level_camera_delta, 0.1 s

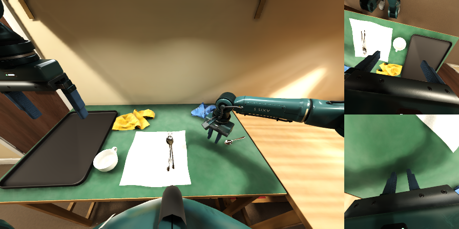R 198 454 363, 0 100 -1, -73 0 69, 28. L -282 186 227, 0 100 0, -100 0 0, 110. Base. Head 0 40. Camera 1311, 0 64 77, 100 0 0

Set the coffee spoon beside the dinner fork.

R544503508500517500500 L500500500
